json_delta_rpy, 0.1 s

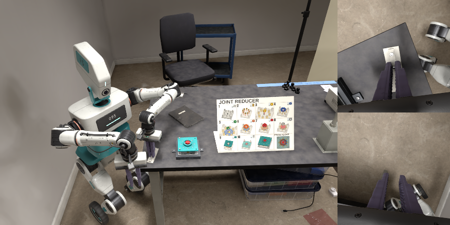R 555 -195 120, 0 0 -100, -69 -73 0, 25. L 412 36 26, 0 0 -100, -90 -44 0, 7. Base. Camera 1173 -584 990, -57 59 -57, 74 67 -6

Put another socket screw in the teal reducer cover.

{"left": {"position": {"x": 0.0, "y": -0.1, "z": 2.9}, "grip": 0.00}}
